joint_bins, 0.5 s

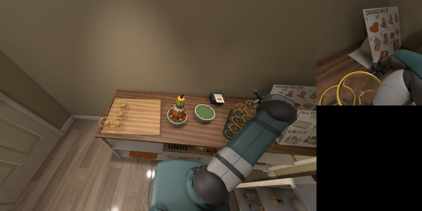R joints 44 57 66 14 39, 635 -519 209, 42 12 -90, 26 -96 0, 95, tips 15 -8 124, 22 102 125, 4 102 126. Torso joints 671. Base. Camera 16 180 858, 63 6 -77, 10 -100 0

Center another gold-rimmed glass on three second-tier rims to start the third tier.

126 118 130 136 128 255 128 128 128 128 128 128 128 128 128 128 128 128 128
